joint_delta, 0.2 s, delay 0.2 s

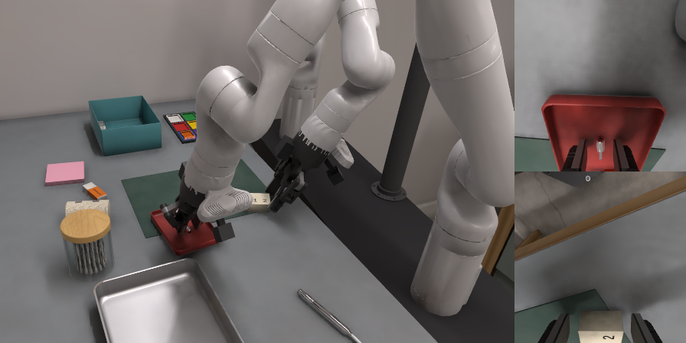R joints 65 40 -19 104 51 55 46, 288 70 833, 44 -13 -89, 28 96 0, 56. L joints 14 32 2 116 -51 30 -73, 476 119 836, 11 -41 -91, 97 26 0, 25. Camera 614 764 1345, -32 -79 -52, -94 33 8

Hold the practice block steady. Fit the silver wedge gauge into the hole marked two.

R497500498500498499504476 L500500500500500500500475
